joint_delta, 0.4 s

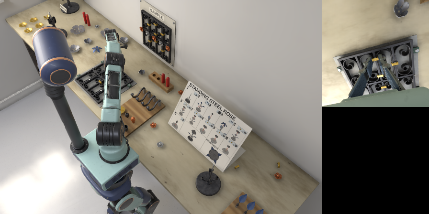R joints -46 68 17 47 -17 67 60, 440 538 44, -1 0 -100, -2 -100 0, 22. Torso joints 399. Base. Camera -289 -684 1468, 41 45 -80, 73 -68 0

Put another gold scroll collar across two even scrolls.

R500502500499500498500510 B500500500
